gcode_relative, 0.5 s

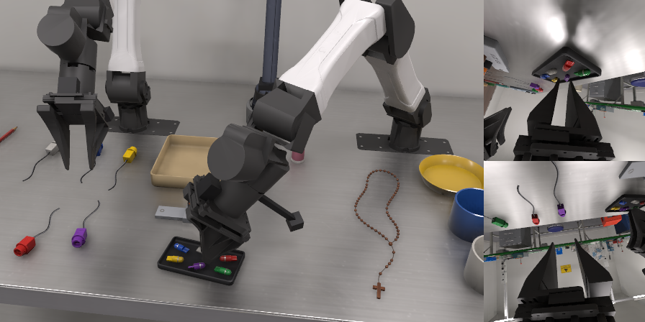R 381 -283 913, 74 11 -67, -15 99 0, 36. L 477 -51 830, 17 -64 -75, 95 30 -4, 18. Camera 1054 70 1393, -83 -10 -55, -13 99 1

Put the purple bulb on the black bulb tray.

T2 G91 G1 X-6.7 Y57.1 Z88.3 A-7.7 B-4.4 C1.1 S17.7
